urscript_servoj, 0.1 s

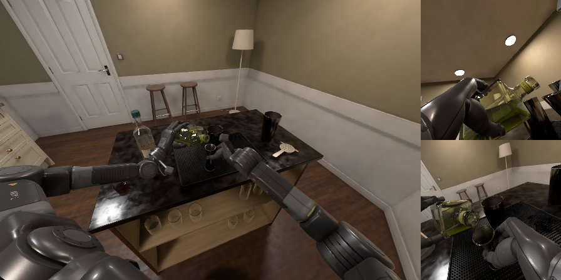R joints 58 0 -67 81 -147 48 -93, 500 242 95, -8 76 -64, 99 11 0, 6, tips 16 31 124, 16 59 125, 6 45 63, -10 42 56, -22 42 51. L joints 19 80 -48 112 103 48 -23, 508 373 164, 93 -20 -31, -34 -11 -93, 83, tips 16 2 124, 21 -98 126, 4 -94 126, -13 -94 122, -28 -95 107. Torso joints 381. Camera 73 42 538, 72 34 -60, 43 -90 0
servoj([1.0201, -0.0054, -1.1699, 1.4099, -2.5691, 0.8419, -1.6175]) # right
rq_move(238) # right
set_thumb([0.016, 0.031, 0.124]) # right
set_index([0.016, 0.059, 0.125]) # right
set_middle([0.006, 0.045, 0.063]) # right
set_ring([-0.010, 0.042, 0.056]) # right
set_little([-0.022, 0.042, 0.051]) # right
servoj([0.3356, 1.3895, -0.8410, 1.9505, 1.7989, 0.8376, -0.4016]) # left
rq_move(35) # left
set_thumb([0.016, 0.002, 0.124]) # left
set_index([0.021, -0.098, 0.126]) # left
set_middle([0.004, -0.094, 0.126]) # left
set_ring([-0.013, -0.094, 0.122]) # left
set_little([-0.028, -0.095, 0.107]) # left
set_torso([0.381])

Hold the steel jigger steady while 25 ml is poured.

servoj([1.0191, -0.0042, -1.1699, 1.4124, -2.5703, 0.8427, -1.6165]) # right
rq_move(255) # right
set_thumb([0.016, 0.044, 0.120]) # right
set_index([0.018, 0.046, 0.121]) # right
set_little([-0.021, 0.041, 0.051]) # right
servoj([0.3381, 1.3942, -0.8404, 1.9485, 1.7586, 0.8371, -0.4127]) # left
rq_move(75) # left
set_thumb([0.016, -0.046, 0.118]) # left
set_index([0.022, -0.086, 0.128]) # left
set_middle([0.005, -0.085, 0.126]) # left
set_ring([-0.013, -0.090, 0.122]) # left
set_little([-0.028, -0.094, 0.108]) # left
